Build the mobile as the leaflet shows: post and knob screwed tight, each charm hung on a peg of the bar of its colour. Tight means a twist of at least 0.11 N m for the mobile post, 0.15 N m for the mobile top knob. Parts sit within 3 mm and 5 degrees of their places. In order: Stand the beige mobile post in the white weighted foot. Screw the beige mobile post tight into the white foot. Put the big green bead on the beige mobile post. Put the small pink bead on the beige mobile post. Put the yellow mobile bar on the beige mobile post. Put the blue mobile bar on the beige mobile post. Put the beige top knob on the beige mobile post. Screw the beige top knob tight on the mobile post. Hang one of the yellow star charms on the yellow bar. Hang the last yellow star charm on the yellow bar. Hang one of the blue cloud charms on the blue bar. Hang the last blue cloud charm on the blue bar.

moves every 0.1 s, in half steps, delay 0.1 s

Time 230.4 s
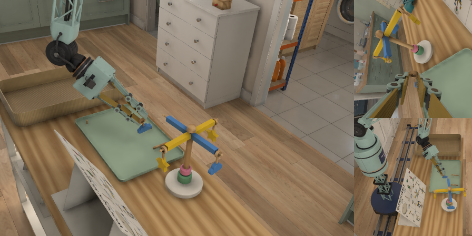C535 R484686512578561484437577488023e429517534

R529468505458474506500
R530468502460476507500
R531472498470482504500
R532478495482488502500
R530494489492494501500
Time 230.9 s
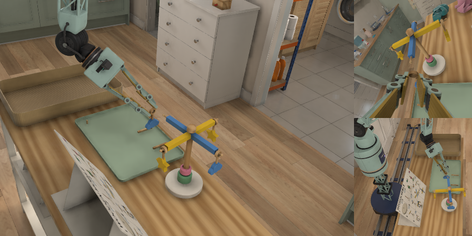C535 R492677512578559480441560447023e426509530

R524510483
R513512489
R503504497499500498500
hold
R500500500
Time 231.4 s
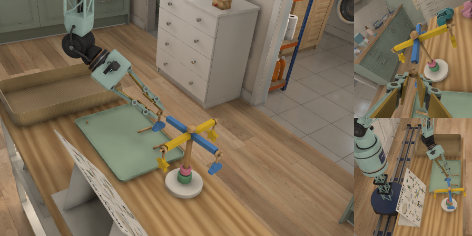C535 R497678510579558479442558443023e430510527

hold
hold
R506500494
R514500487
R517500483
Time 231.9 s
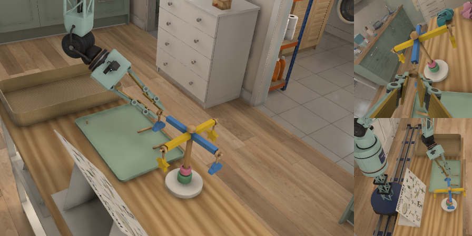C535 R497678509579558479442558443023e430510526

R516498484
R516498484
R516500484
R511504490
R505506496
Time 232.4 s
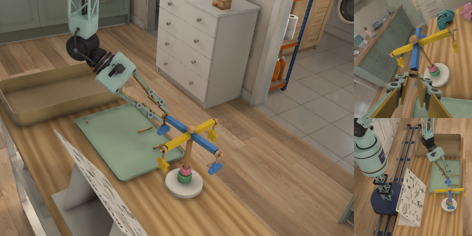C535 R502677505578558479442558443023e434510521

R501506497
hold
hold
R498500501
R498500501500502500517
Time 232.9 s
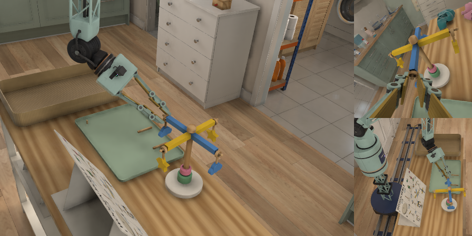C535 R503679504579558479442558443023e435511521

R500500500
hold
hold
hold
hold
hold
